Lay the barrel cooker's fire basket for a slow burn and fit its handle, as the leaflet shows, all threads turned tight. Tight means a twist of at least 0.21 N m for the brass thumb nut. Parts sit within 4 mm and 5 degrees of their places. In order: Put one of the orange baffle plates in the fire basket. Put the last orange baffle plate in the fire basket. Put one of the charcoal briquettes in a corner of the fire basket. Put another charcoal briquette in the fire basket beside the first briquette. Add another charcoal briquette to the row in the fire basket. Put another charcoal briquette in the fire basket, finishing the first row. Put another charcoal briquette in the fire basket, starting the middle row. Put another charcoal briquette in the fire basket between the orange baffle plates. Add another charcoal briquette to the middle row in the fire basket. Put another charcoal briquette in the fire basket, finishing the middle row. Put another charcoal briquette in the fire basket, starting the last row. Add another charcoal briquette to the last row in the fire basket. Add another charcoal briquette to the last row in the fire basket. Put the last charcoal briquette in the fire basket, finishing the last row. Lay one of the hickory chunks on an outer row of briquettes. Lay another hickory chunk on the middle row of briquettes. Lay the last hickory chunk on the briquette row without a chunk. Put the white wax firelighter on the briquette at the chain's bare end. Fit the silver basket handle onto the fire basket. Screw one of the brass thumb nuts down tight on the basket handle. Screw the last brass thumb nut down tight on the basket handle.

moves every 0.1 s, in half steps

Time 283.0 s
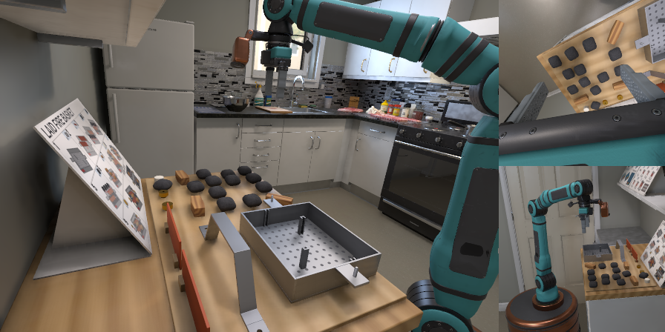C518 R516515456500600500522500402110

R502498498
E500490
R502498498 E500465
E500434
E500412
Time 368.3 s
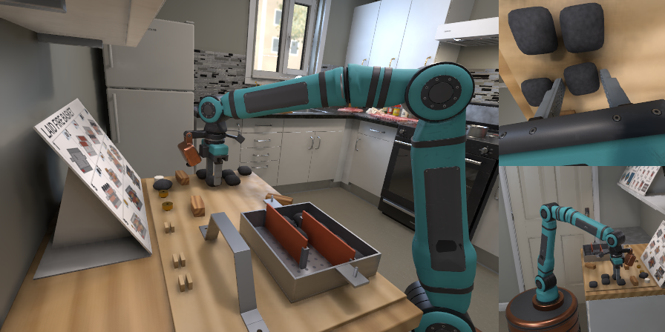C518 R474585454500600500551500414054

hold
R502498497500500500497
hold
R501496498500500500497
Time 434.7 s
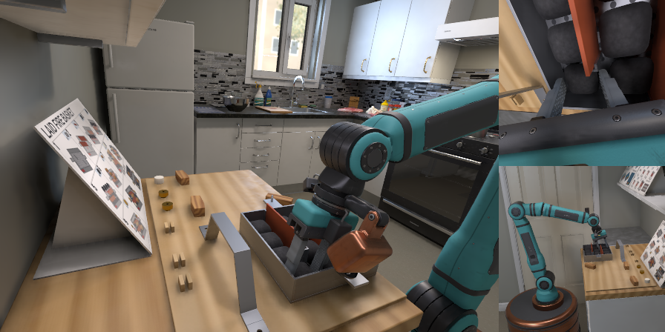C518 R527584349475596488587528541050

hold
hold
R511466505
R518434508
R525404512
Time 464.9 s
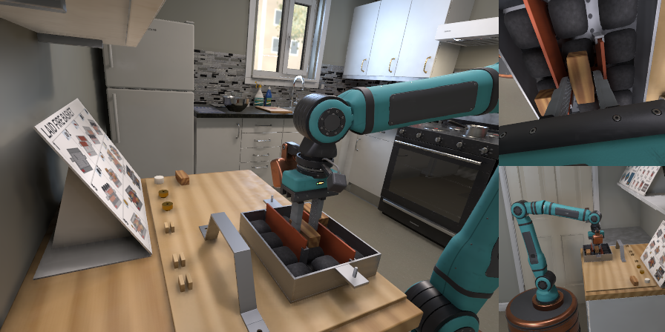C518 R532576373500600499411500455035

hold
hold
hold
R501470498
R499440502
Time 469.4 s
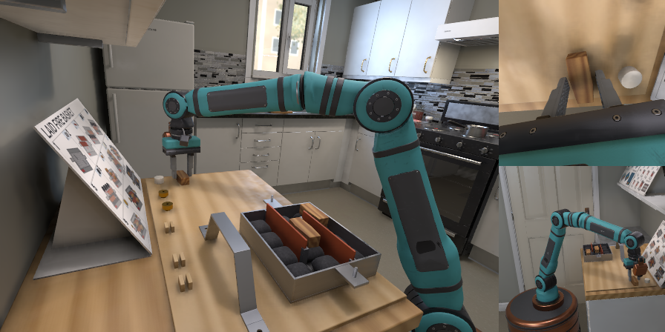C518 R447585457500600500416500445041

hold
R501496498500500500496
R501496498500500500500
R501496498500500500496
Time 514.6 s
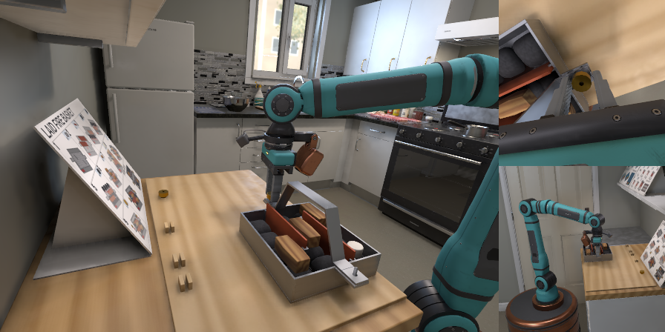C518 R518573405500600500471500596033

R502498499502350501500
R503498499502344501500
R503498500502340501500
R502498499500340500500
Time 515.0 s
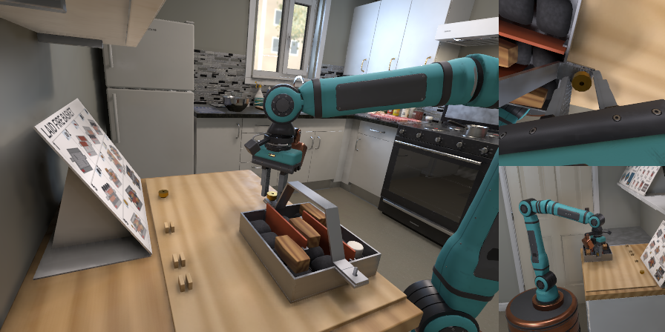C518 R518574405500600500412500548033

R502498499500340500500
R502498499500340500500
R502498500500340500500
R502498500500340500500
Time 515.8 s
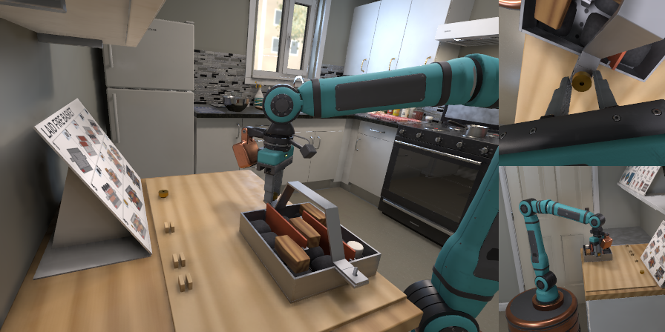C518 R518574405500600500461500408033

R502498499500340500500
R502498500500340500500
R502498500500340500500
R502498500500354500500
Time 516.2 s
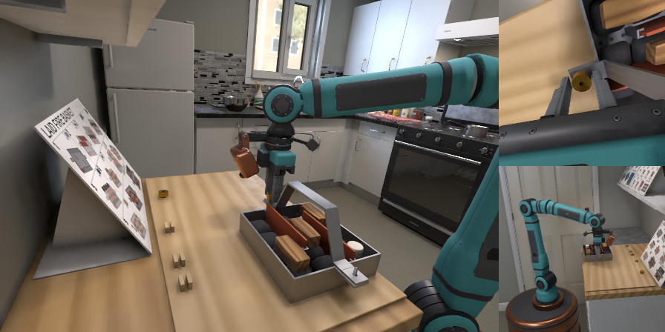C518 R518574405500600500532500405033

R502498501500394500500
R502498501500454500479
R503498500499530501500
R501498499499592501500
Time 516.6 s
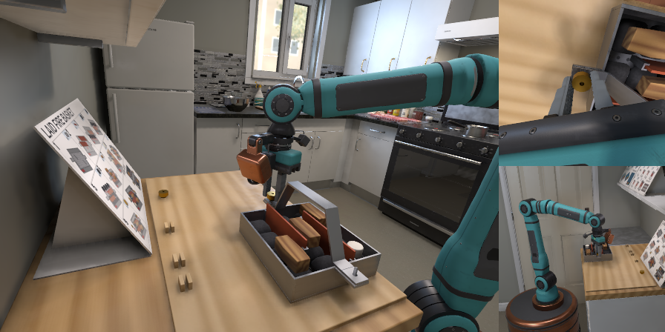C518 R518574405500600500575500433027

R501498499499632501500
R502498501500650500500
R502498501500656500500
R502498501500658500500
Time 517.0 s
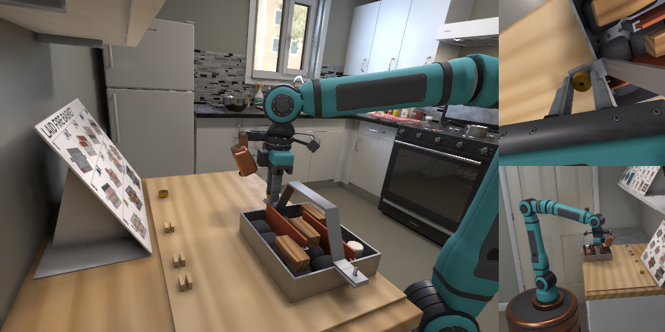C518 R518574405500600500510500401027

R502498500500660500500
R502498500500660500500
R502498499500660500500
R502498499500660500500
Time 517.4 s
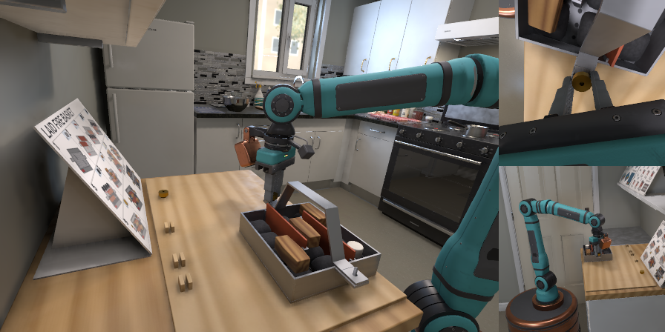C518 R518574405500600500434500425027

R501498501500660500500
R502498501500660500500
R502498501500660500500
R502498500500662500500
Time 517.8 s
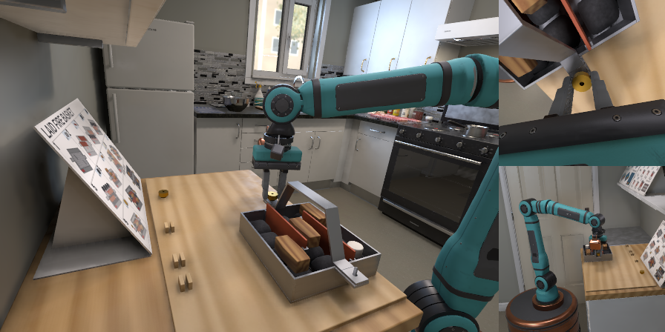C518 R518574405500600500401500488027

R502498500500662502500
R502498500500660502500
R502498499500660500500
R503498500500660500500
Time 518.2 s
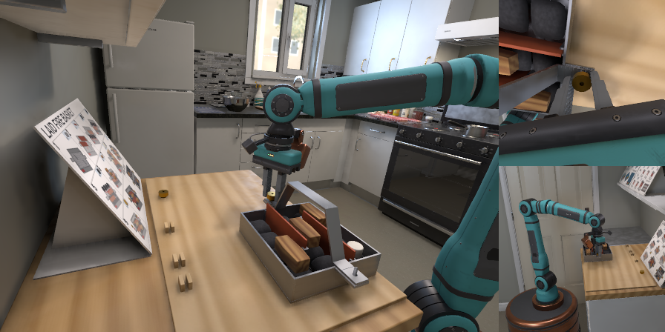C518 R518574405500600500432500573027

R501498501500644500500
R502498501500600500500
R502498501500538500510
R502498500500464500507
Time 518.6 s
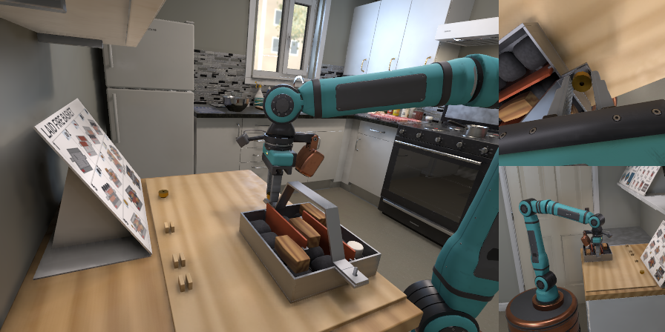C518 R518574405500600500485500599037

R502498500500404500500
R502498500500366500500
R503498499502348501500
R503498499502342501500
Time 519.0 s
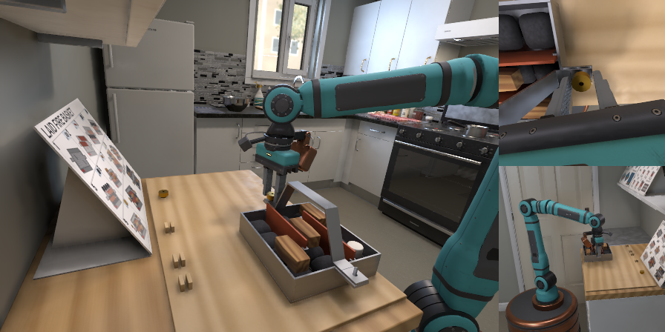C518 R518574405500600500435500576034

R501498498502340501500
R502496499500340500500
R502498499500340500500
R502498500500340500500
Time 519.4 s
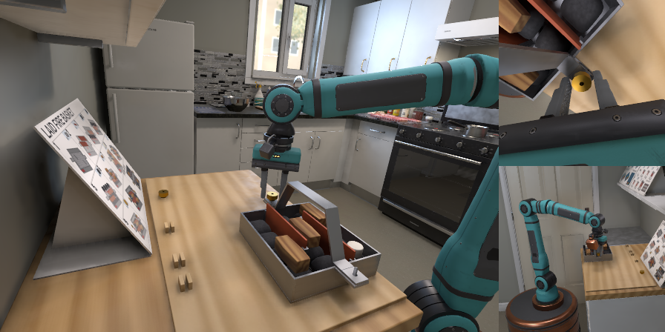C518 R518574405500600500401500514034

R502498500500340500500
R502498500500340500500
R502498501500340500500
R503498499500340500500
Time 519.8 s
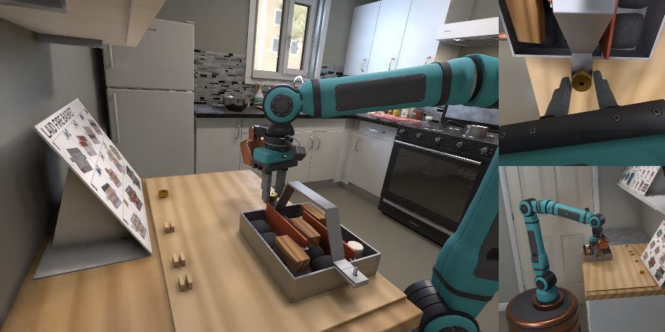C518 R518574405500600500423500436034

R503498500499340501500
R502496499498340501500
R502496499500340500500
R502498500500340500500
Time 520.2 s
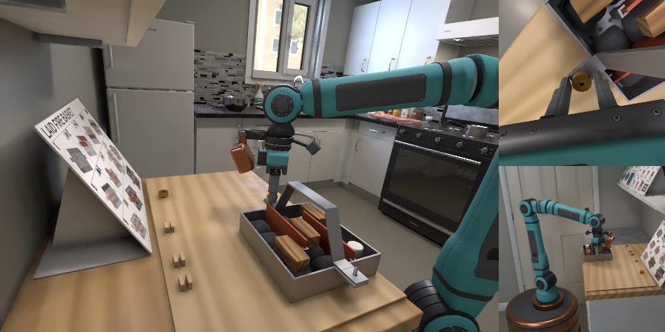C518 R518574405500600500505500400034

R502498500500340500500
R502498501500362500500
R502498501500404500500
hold
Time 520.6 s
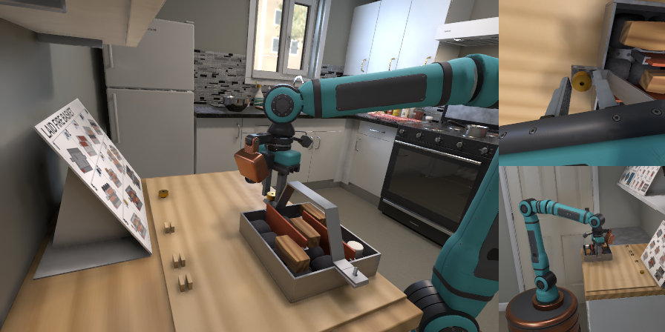C518 R518574405500600500571500430034

hold
hold
hold
hold
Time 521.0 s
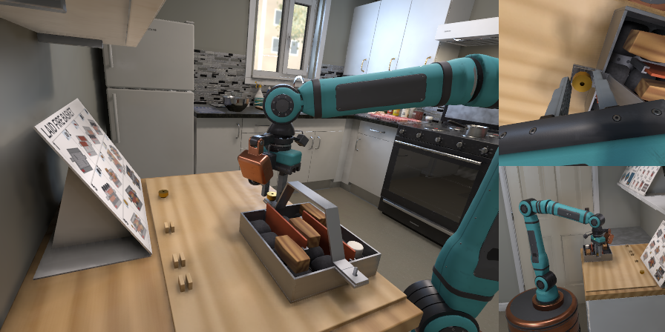C518 R518574405500600500578500437034

R502498499498546501478
R502498499498592501500
R502498499498634501500
R503498500500650500500
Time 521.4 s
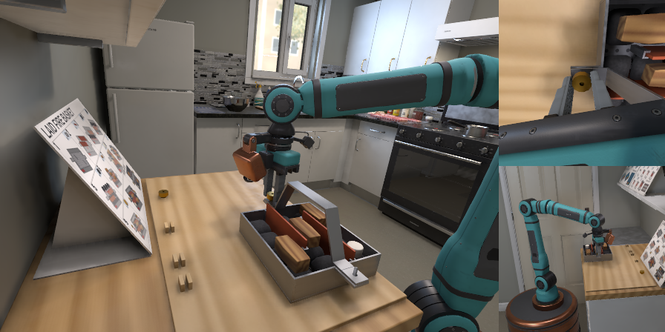C518 R518574405500600500552500415027

R502498501500658500500
R502498501500660500500
R502498500500660500500
R502498500500660500500
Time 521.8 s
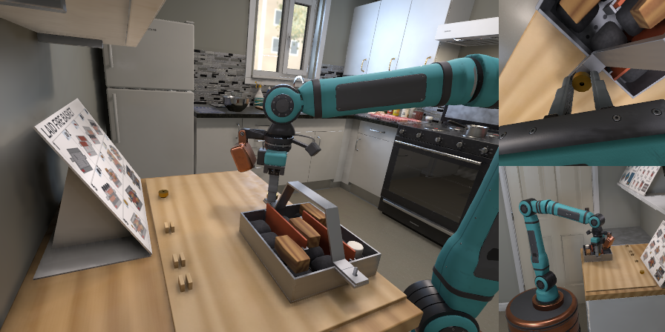C518 R518574405500600500473500404027

R502498499500660500500
R502498499500660500500
R501498502500660500500
R502498501500660500500
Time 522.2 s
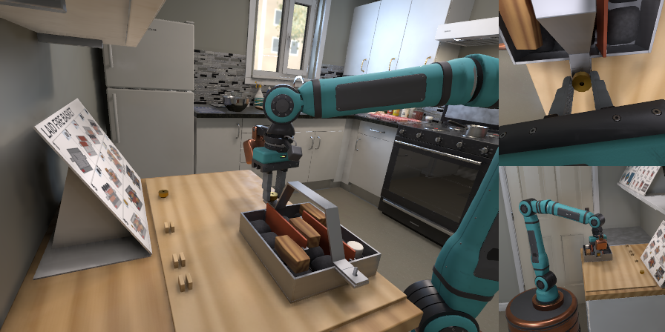C518 R518574405500600500416500446027

R502498501500660500500
R502498501500660500500
R502498500500660500500
R502498500500660500500
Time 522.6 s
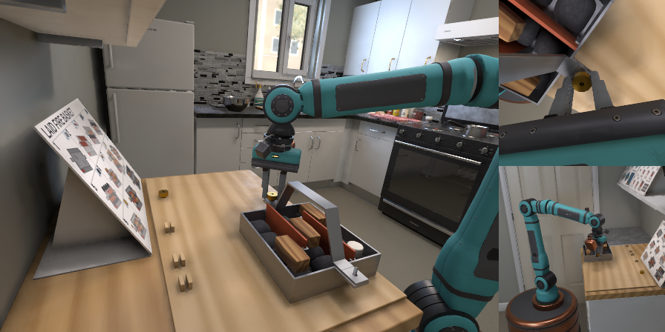C518 R518574405500600500406500535027

R502498499500660500500
R503498501500660500500
R503498500500650500500
R502498501500610500500
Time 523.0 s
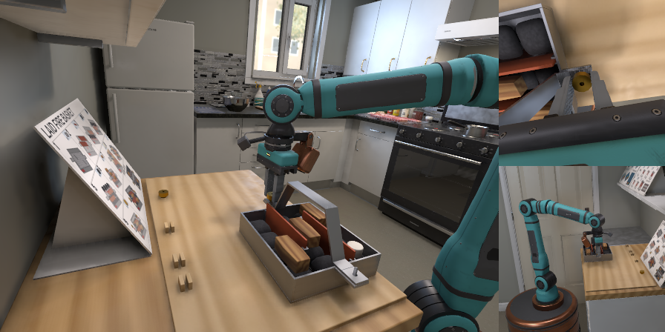C518 R518574405500600500462500593027

R502498501500554500510
R502498500500478500507
R502498500500414500500
R502498500500372500500
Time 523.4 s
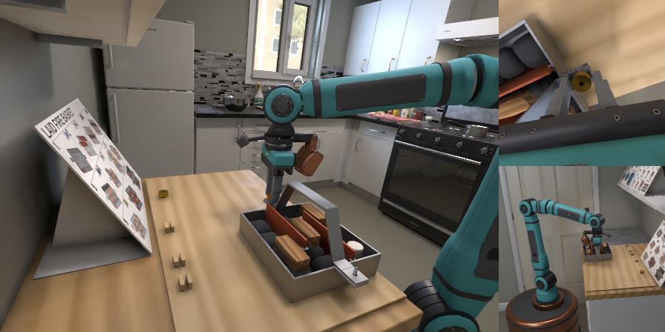C518 R518574405500600500471500596034

R502498499500350500500
R503498499502344501500
R501496498502340501500
R502496499501340502500
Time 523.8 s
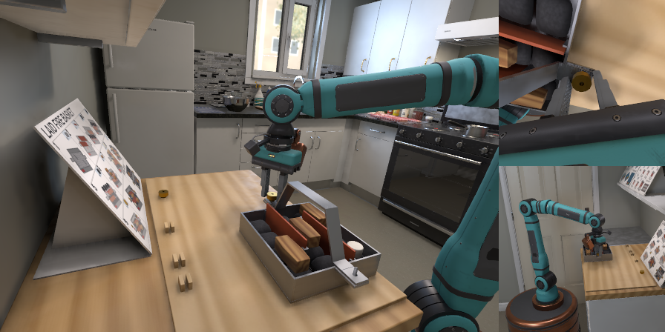C518 R518574405500600500412500548034

R502496499500340500500
R502498499500340500500
R502498500500340500500
R502498500500340500500
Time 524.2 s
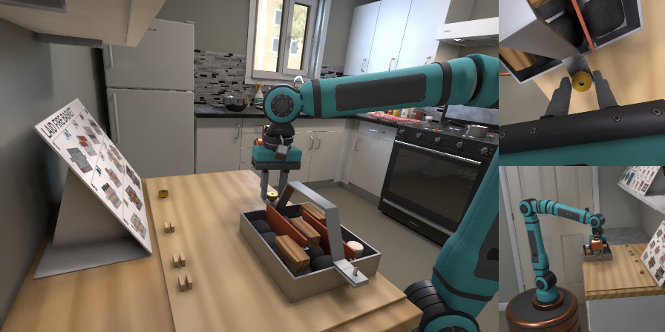C518 R518574405500600500403500477034

R502498501500340500500
R502498501500340500500
R503498500500340500500
R503498500500340500500
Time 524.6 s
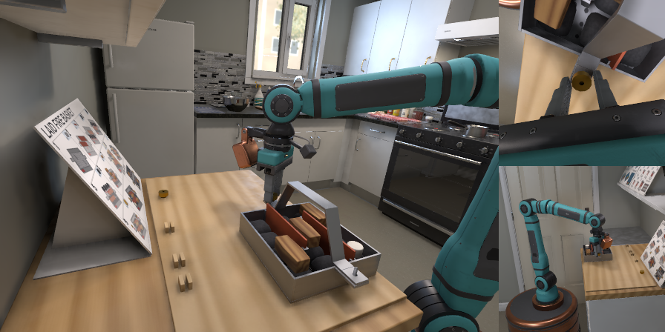C518 R518574405500600500460501408034

R502498499500340500500
R502498500498340500500
R502498500498340500500
R502498500500354500500
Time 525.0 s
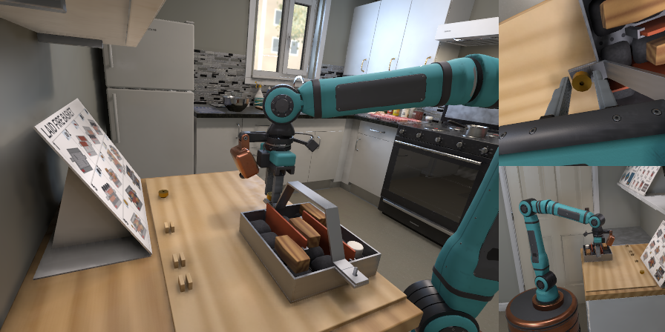C518 R518574405500600500541500409034

R502498501500394500500
R503498500500454500478
R503498500500530500500
R501498499499592501500
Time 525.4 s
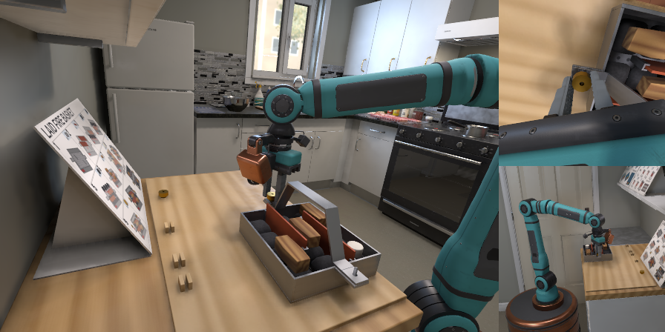C518 R518574405500600500573500431027

R501498499499632501500
R500498500499650502500
R502498501500656500500
R502498501500658500500
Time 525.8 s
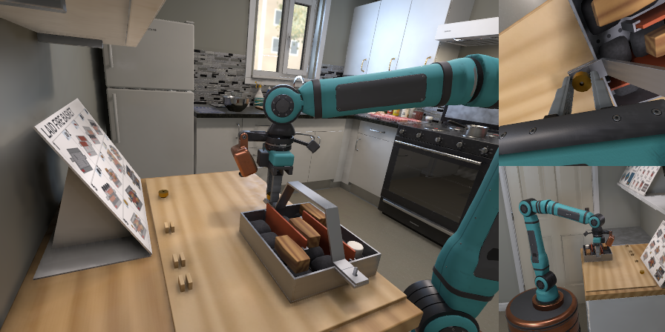C518 R518574405500600500520500402027

R502498500500660500500
R502498500500660500500
R502498499500660500500
R502498499500660500500
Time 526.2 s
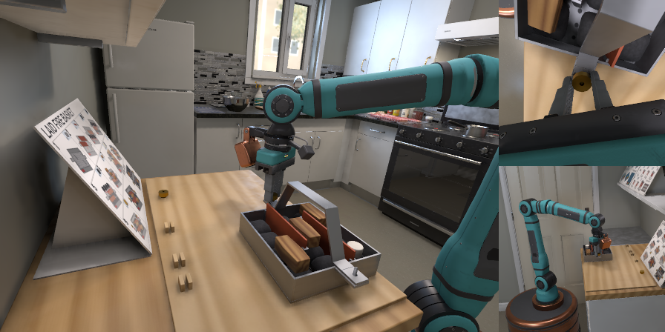C518 R518574405500600500434500425027

R501498501500660500500
R502498501500660500500
R502498501500660500500
R502498500500660500500
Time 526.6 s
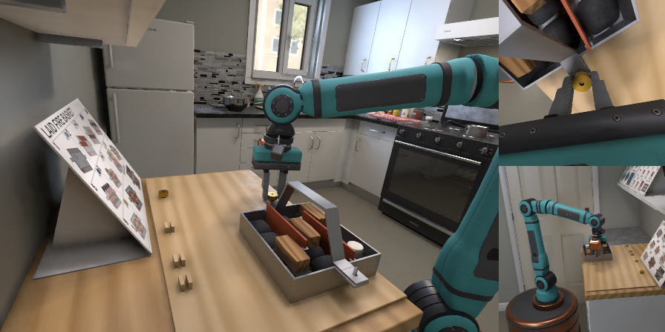C518 R518574405500600500400500498027

R502498500500662500500
R502498500500662500500
R502498499500660500500
R503498500500660500500
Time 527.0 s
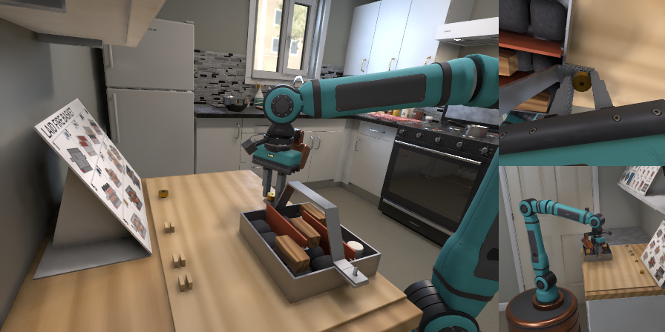C518 R518574405500600500432500573027

R501498501500642500500
R502498501500600500500
R502498501500540500510
R502498500500468500507
